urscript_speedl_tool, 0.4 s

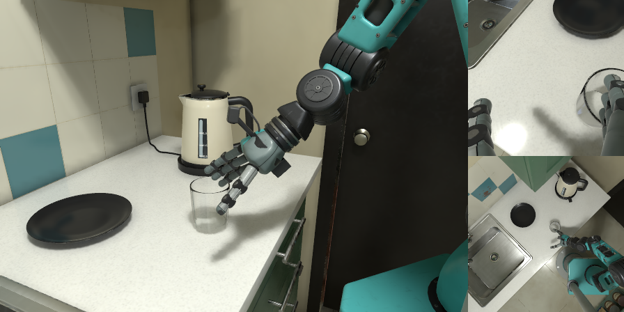R -22 249 513, -73 68 -9, -12 0 99, 106, tips 0 -64 122, 19 62 123, 0 62 123, -19 62 123. Camera 373, 0 34 94, 100 -1 0

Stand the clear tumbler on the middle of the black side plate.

speedl(in_tool([-0.024, 0.111, -0.029, -0.29, 0.05, 0.26]), a=5)
rq_move(0)
set_thumb([0.000, 0.000, 0.000])
set_index([0.000, 0.000, 0.000])
set_middle([0.000, 0.000, 0.000])
set_ring([0.000, 0.000, 0.000])
